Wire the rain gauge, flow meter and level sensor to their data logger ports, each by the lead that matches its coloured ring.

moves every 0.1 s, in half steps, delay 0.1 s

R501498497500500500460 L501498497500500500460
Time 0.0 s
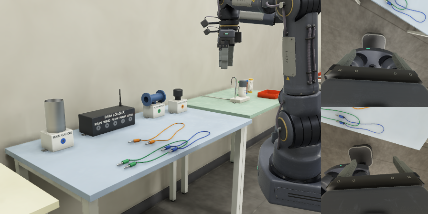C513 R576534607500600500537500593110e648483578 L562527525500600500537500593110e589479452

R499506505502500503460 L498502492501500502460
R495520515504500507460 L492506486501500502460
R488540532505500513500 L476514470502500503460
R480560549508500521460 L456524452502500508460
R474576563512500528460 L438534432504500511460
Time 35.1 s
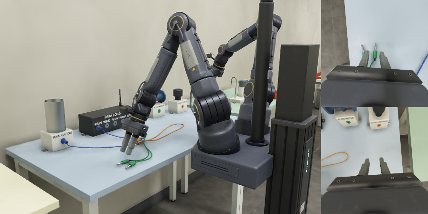C513 R573572698465588531566500575030e630485620 L466612533464588470437500578030e522491551

hold
hold
hold
L498500499
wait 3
L502524501
L500548506500498500500
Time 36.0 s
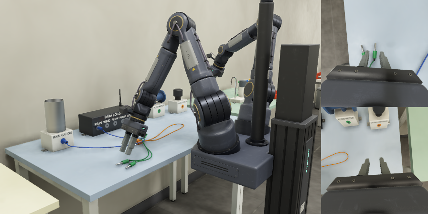C513 R573572698465588531566500575030e630485620 L465612533464589470437500578030e522491551

L499552504
L499536502
L501518498502500501500
L501506498
hold
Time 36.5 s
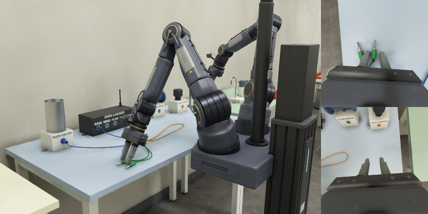C513 R573572698465588531566500575030e630485620 L465622534464588470436500577030e518500563

L501500498500500500470
hold
hold
hold
hold
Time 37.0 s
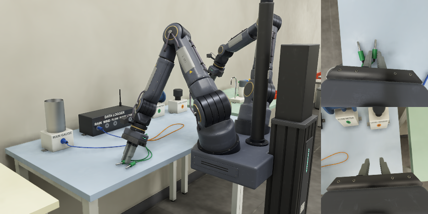C513 R573572698465588531566500575030e630485620 L465623534464588470436500577013e518500563

hold
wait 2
L500472500
L499446504502504501500
L498426530502514501500
L498424561500528500500e539444420
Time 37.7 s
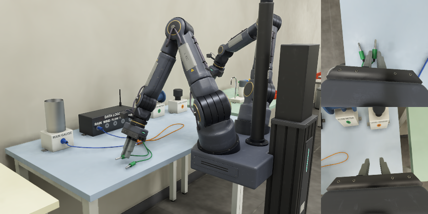C513 R573572698465588531566500575030e630485620 L465615535463588471438499578013e521495558

L494448597498542499500e527466452
L493482617500552500500e511496496
L493500630500556500500e500510521
L493504630500558500500e493512520
L494504631500558500500e485514518
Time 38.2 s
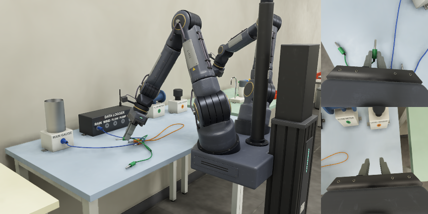C513 R573572698465588531566500575030e630485620 L463607563455588488475500597013e527488549

L494504628502558501500
L494504631503558500500
L494504628501558498500
L493502630501558498500
L494502628503556500500
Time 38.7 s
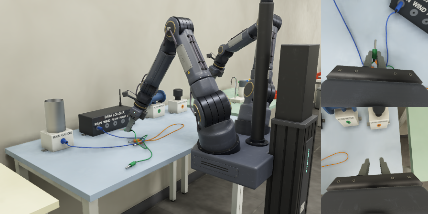C513 R573572698465588531566500575030e630485620 L462608598455589512527501596013e520493554

L492504621503554500500
L491506613502550501500
L481510591502536501500
L472516573500522500500
L466518550501512498500
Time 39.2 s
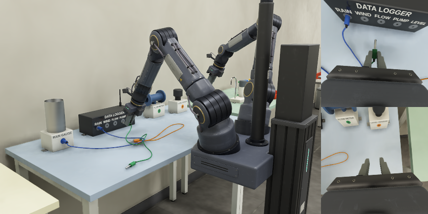C513 R573572698465588531566500575030e630485620 L458611628464588530564500577013e502506558

L469518534
L475514521
L484508513
L493502505
L498500499
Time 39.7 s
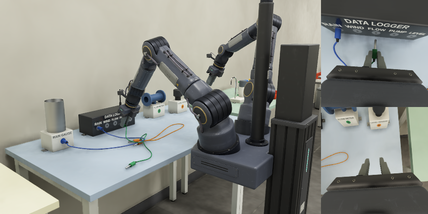C513 R573572698465588531566500575030e630485620 L452614634465588531566499575013e497513560

hold
hold
hold
L493498505
L485498511
L483500511
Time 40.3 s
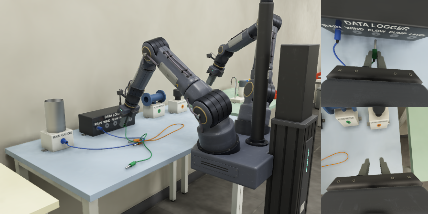C513 R573572698465588531566500575030e630485620 L451614635465588531566499575013e497513560

L484500510502500501500
L488498511
L489496509
L493498505
hold
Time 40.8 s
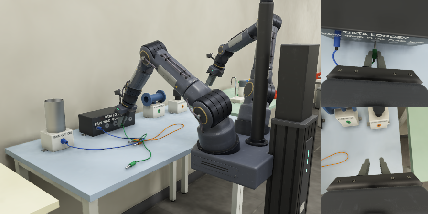C513 R573572698465588531566500575030e630485620 L447614638465588532566499575013e495517562

hold
hold
L492496504
L485496511502500501500
L479496516
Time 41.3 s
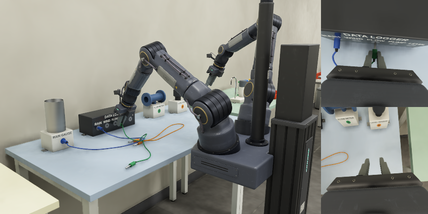C513 R573572698465588531566500575030e630485620 L446615640465588532566499575013e494519562

L477494518503500503500
L476492519505500504500
L474492522
L473492522506500505500
L476490519
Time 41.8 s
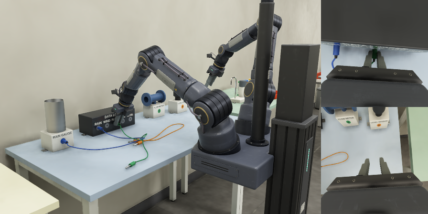C513 R573572698465588531566500575030e630485620 L443614642465588531566499575013e492522563

hold
L479490516508500506500
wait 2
L487492510506500505500
L493496505503500503500
L498498499
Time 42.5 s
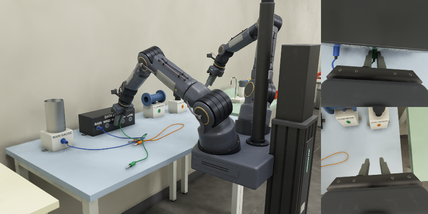C513 R573572698465588531566500575030e630485620 L443614642465588531566499575013e492523563

L504498495502500501500
hold
L504498495
hold
hold
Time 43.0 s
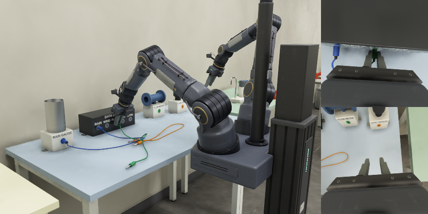C513 R573572698465588531566500575030e630485620 L443615642465588532566499575013e492521563

L501498498
hold
hold
L501498496
L501498498
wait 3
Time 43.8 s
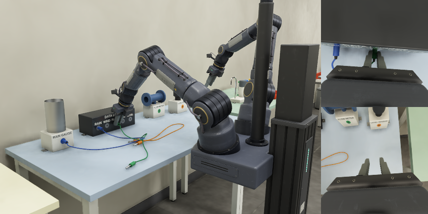C513 R573572698465588531566500575030e630485620 L443615642465588532566499575013e492522563

L500498497500500500517
hold
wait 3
L501498498
hold
R496500492500498500500 L509484492
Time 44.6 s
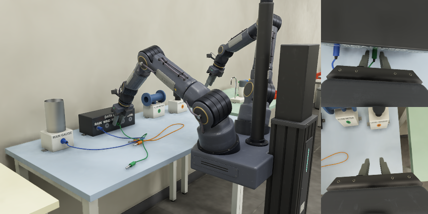C513 R573572698465588531566500575030e630485620 L443614643465588532566499575030e492522563

R490500481500494500500 L521462478499500502500
R483502467500492500500 L526438457
R478504458500490500500 L522422430
R465506436500482500500 L502428405
R448510412502474501500 L480448387
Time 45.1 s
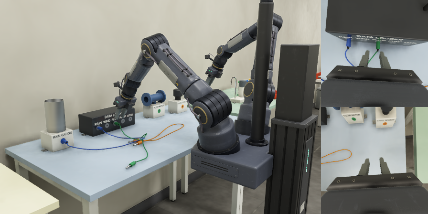C513 R567574689462588528559500581030e631484617 L447600629464588531566500575030e497506551

R440514394500470500500 L467466378
R435516385500466500500 L461468373498498499500
R436514386500466500500 L461470376
R434516386500466500500 L461470378
R434516386500468500500 L461470378
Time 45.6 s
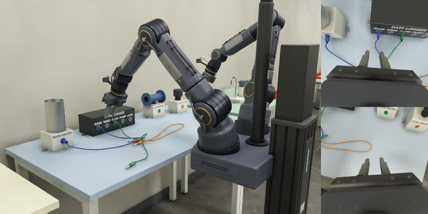C513 R551578661456588516534500594030e631483614 L437592597464588531566501575030e496496526

R433518384500466500500 L461470376
R436516386499466502500 L461472378
R436516386499466502500 L461470376
R435516385500466500500 L462470377
R435516385500466500500 L464470378
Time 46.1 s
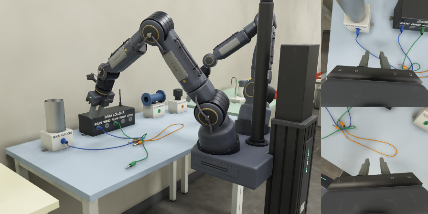C513 R535582634453588504507500600030e626484619 L428585568464588531566500575030e499493508

R435516385499466502500 L460470377
R437516389499468502500 L461470378
R435516385500466500500 L461470378
R434516386500466500500 L466472385
R436516386499466502500 L470474396
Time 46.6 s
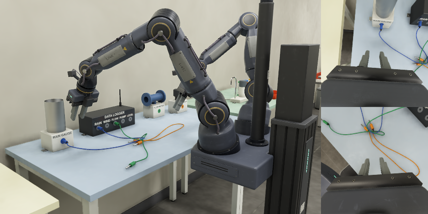C513 R518587604455589490477499597030e607486625 L417577537464588531566500575030e504492494

R436516386499468502500 L474476410
R438516388499468502500 L480480428
R437516389500466500500e397536489 L484486442
R437516389500466500500e398544487 L488490458e494510485
R437516389499466502500 L493492471
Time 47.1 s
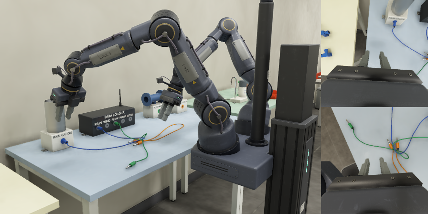C513 R500591575460589477449500586030e581492623 L411573517464588531566500575030e505493489

R438516388499466502500 L497492482
R438514390499468502500
R440514392499468502500
R441514393499468502500
R446514402500472500500 L503498500
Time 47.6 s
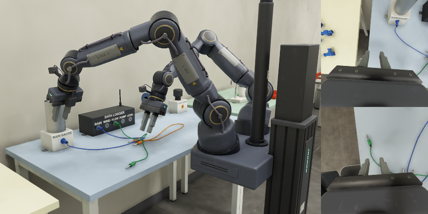C513 R484596546469588465426500567030e556507615 L410572514464588531566501575030e505494487

R453514416500476500500
R463520435499480502500
R475530455499486502500
R488530477
R498524490500498503500
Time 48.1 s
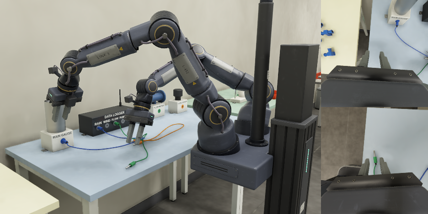C513 R473602528476589460415501552030e541522603 L410572514464588530566501575030e505494487

R501514498
hold
hold
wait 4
L504498501
hold
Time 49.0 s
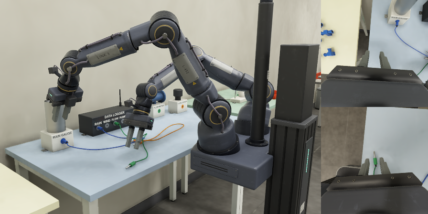C513 R473605527475588460415500552030e540524602 L410572514464588530566500575030e505494487

L504496501
hold
hold
R503502503500498500500
R503524503
R503550503498496499500
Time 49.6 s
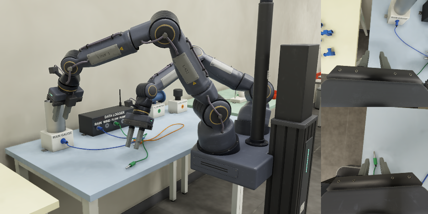C513 R473605527476588460414500552030e540524602 L410572514464588530566500575030e505494487

R504566501500494500500
R503564503500494500500
R503552503
R502536501
R503516500
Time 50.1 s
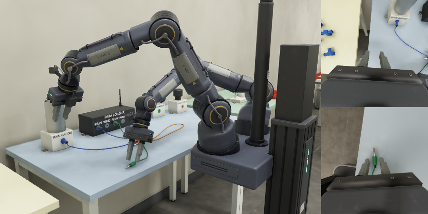C513 R473621528478588459412501548030e535534602 L410572514464588530566501575030e505494487

hold
hold
R503498500500500500470
hold
hold
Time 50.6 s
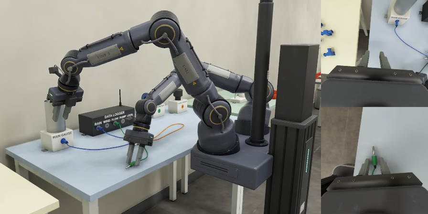C513 R473622528478588459412501548021e535534602 L410572514464588530566501575030e505494487

hold
hold
hold
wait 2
R502470501
R504442508500502503500
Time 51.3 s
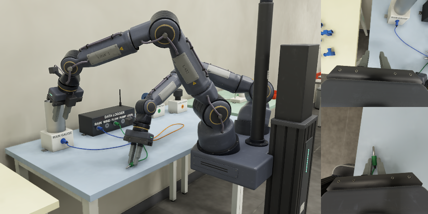C513 R473622528478588459412501548013e536533602 L410572514464588530566500575030e505494487

R512420536500510503500e530444533
R523424572500522500500
R530448604500532500500
R536482619500536500500
R536498627500538500500 L503498500
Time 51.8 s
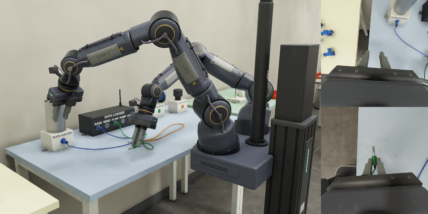C513 R478606544470588463422499563013e548516614 L410572514464588531566500575030e505494487

R538502632501540498500
R538502632501540498500
R539502627500540500500
R540502633500542500500
R538500632500540500500
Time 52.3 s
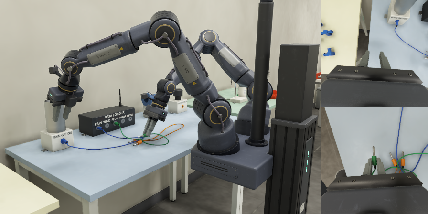C513 R487607578459588476449500586013e564503623 L410572514464588531566500575030e505494487

R538500632501540498500
R540502630501540498500
R540502633500542500500
R540502630500540500500
R538500632502540501500
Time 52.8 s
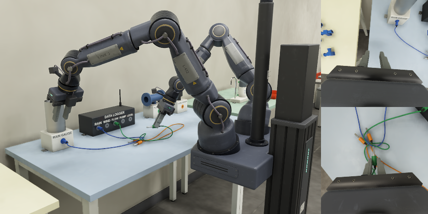C513 R496608609454588491480500598013e575498628 L410572514464588531566500575030e505494487

R538500629503540500500
R540500630501542498500
R540502630500542500500
R538502632500540500500
R540502633500540500500e523512532
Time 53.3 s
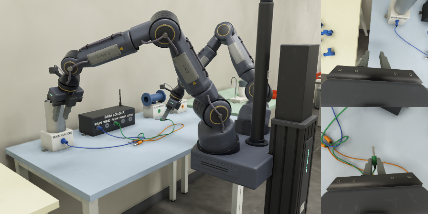C513 R506608647454588510522500598013e585497634 L410572514464588531566500575030e505494487

R540500630500540500500e520514530
R540500630502540501500e514516527
R540502630503540500500e508520528
R535502623500538500500e502522528
R518508609500532500500e491530529
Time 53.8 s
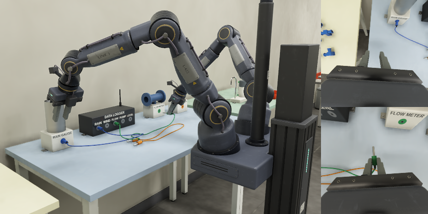C513 R516609681461588526554500584013e588502642 L410572514464588531566501575030e505494487

R498512590502522501500
R481518563502512501500
R474518543
R475514526
R483508514
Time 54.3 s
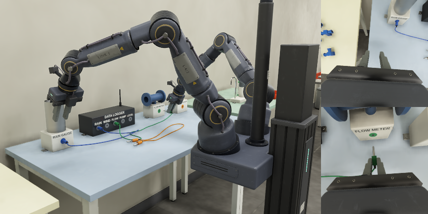C513 R514613699465588531566500575013e584510648 L410572514464588530566501575030e505494487

R492504506
R499500502
hold
hold
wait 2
R491498511
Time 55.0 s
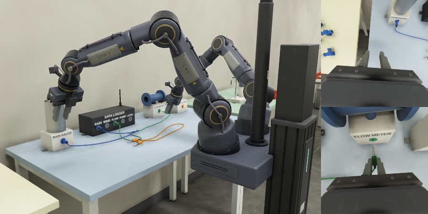C513 R511614701465588531566500575013e583512650 L410572514464588530566501575030e505494487

R480498520
R480500520498500499500
R486500514
R488498511
R489498509
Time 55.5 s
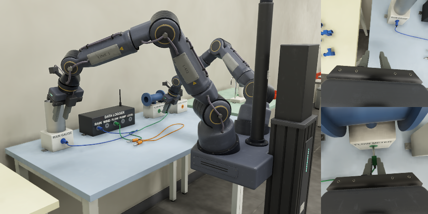C513 R507614705465589530566500575013e581516652 L410572514464588530566501575030e505494487

R492498506
R499498502502500501500
R500498500
hold
R499498502
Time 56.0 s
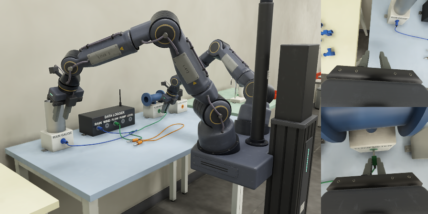C513 R506614706465589531566500575013e580517652 L410572514464588530566501575030e505494487

R492496506
R484496513503500503500
R477494518
R476492519503498505500
R471492522
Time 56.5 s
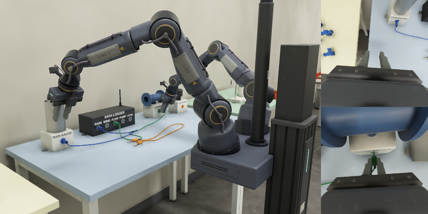C513 R504614708466589531566499575013e578519652 L410572514464588530566501575030e505494487

R469490524505498507500
R472490521505500507500
R469488524
R469488524508498509500
hold
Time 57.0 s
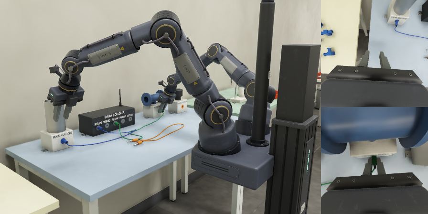C513 R502614710467589530566499575013e577523653 L411571514464588531566501575030e505494487

R469488524
hold
R471490522
R481492516506500508500
R492496509503500505500
R502498504502502504500
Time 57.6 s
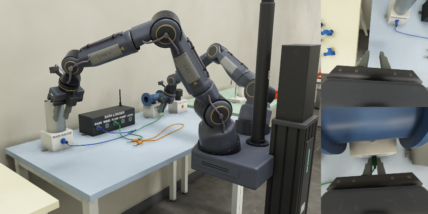C513 R502614710467589530566499575013e577522653 L411572514464588531566501575030e505494487

R507502498500502503500
R508502496
hold
hold
hold
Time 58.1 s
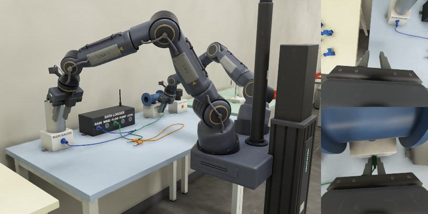C513 R502614710465589531566500575013e577521653 L410572514464588530566501575030e505494487

R503498500500500500500 B500500500
hold
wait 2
R503498500500500500517
hold
hold
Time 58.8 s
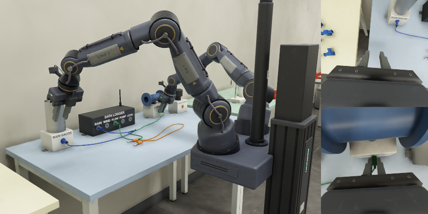C513 R502614710466589530566500575013e577521653 L410572514464588530566501575030e505494487

hold
hold
hold
R503498497
R513482490498500499500
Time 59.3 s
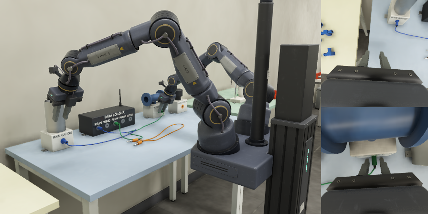C513 R502614710466589531566500575030e577521653 L410572514464588530566501575030e505494487

R528460479
R529440454500492500500
R522436424500480500500
R501454396500466500500
R480482378500452500500
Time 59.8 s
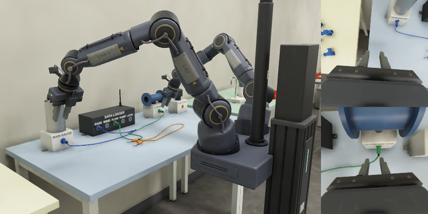C513 R507602698463589527559500581030e585510649 L410572514464588530566501575030e505494487

R465502368500446500500
R463506370500446500500
R463504370498444499500
R463504367498442499500
R465506371500446500500
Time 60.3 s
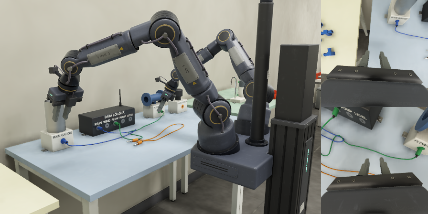C513 R497603660455589505509499600030e587505646 L410572514464588530566501575030e505494487

R465506371499446502500
R465504371499446502500
R465504371499444502500
R465504368500444500500
R465504371500446500500
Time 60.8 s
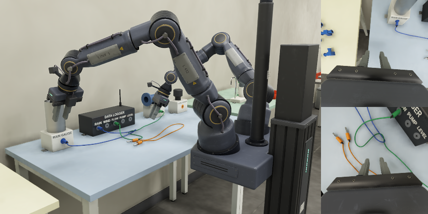C513 R487604626458589482460499592030e578511646 L410572514464588530566501575030e505494487

R465504377499448502500e444542498
R467504378499448502500e440546494
R472504390500454500500
R476506404500460500500
R483516430499470502500
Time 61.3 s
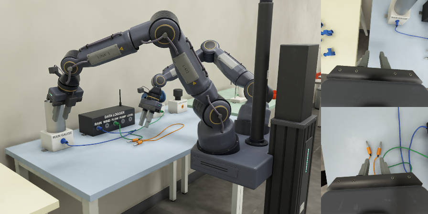C513 R480606599468589468427499569030e566518643 L410572514464588530566501575030e505494487

R489526451499478502500
R494528474
R499524489500496500500
R501514498
hold
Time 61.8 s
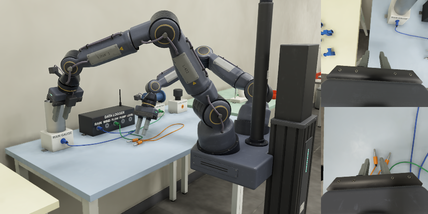C513 R477612589473589463418500558030e557526640 L410572514464588530566501575030e505494487

hold
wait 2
R502522501497500500500
R499546502
R497552503
R500538500499500502500
